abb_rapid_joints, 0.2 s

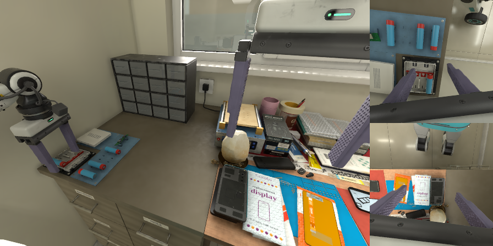R joints 138 10 -99 81 -44 98 -110, 372 -2 287, 0 0 -100, 0 100 0, 128. L joints 123 104 -106 104 -94 107 -68, 291 568 57, 0 1 -100, -92 -38 0, 82. Torso joints 199. Base. Camera 149 41 429, 75 39 -53, 46 -89 0
T_ROB_R: MoveAbsJ [137.6,10.0,-98.9,80.8,-43.8,98.0,-109.6], vmax, fine, tool0;
T_ROB_R: g_MoveTo 128.0;
T_ROB_L: MoveAbsJ [122.6,104.1,-105.8,103.8,-94.3,107.4,-67.5], vmax, fine, tool0;
T_ROB_L: g_MoveTo 82.1;
Set_torso [198.8];
Set_base [0.0,0.0,0.0];

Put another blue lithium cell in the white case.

T_ROB_R: MoveAbsJ [137.6,10.0,-98.9,80.8,-43.8,97.9,-109.6], vmax, fine, tool0;
T_ROB_L: MoveAbsJ [125.2,104.1,-108.2,106.5,-93.3,107.8,-87.8], vmax, fine, tool0;
Set_base [-0.1,0.0,0.0];
